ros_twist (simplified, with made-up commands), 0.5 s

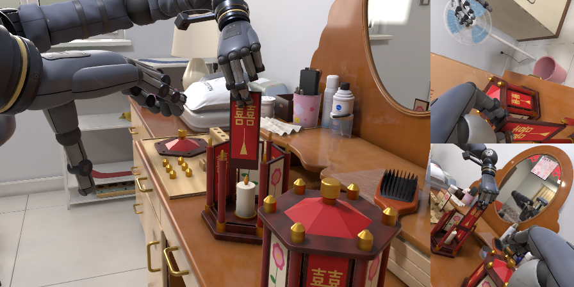R 401 -331 322, 34 37 -86, 58 64 50, 96, tips 15 -12 123, 21 106 124, 4 106 125, -13 107 122, -28 104 102. L 574 -9 294, 32 -11 -94, 26 97 -3, 1, tips 15 -38 124, 23 -54 126, 7 -54 125, -10 -43 56, -22 -42 51. Base. Camera 464 -749 462, 7 94 -32, 100 -7 1

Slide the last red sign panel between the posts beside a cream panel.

right_twist: {linear: {x: 0.000, y: 0.000, z: 0.000}, angular: {x: 0.00, y: 0.00, z: 0.00}}
right_gripper: {position: 0.096}
right_thumb: {thumb_x: 0.000, thumb_y: 0.000, thumb_z: 0.000}
right_index: {index_x: 0.000, index_y: 0.000, index_z: 0.000}
right_middle: {middle_x: 0.000, middle_y: 0.000, middle_z: 0.000}
right_ring: {ring_x: 0.000, ring_y: 0.000, ring_z: 0.000}
right_little: {little_x: 0.000, little_y: 0.000, little_z: 0.000}
left_twist: {linear: {x: -0.001, y: 0.000, z: -0.162}, angular: {x: 0.00, y: 0.00, z: 0.00}}
left_gripper: {position: 0.000}
left_thumb: {thumb_x: 0.000, thumb_y: 0.000, thumb_z: 0.000}
left_index: {index_x: 0.000, index_y: 0.000, index_z: 0.000}
left_middle: {middle_x: 0.000, middle_y: 0.000, middle_z: 0.000}
left_ring: {ring_x: 0.000, ring_y: 0.000, ring_z: 0.000}
left_little: {little_x: 0.000, little_y: 0.000, little_z: 0.000}
cmd_vel: {linear: {x: 0.000, y: 0.000}, angular: {z: 0.000}}
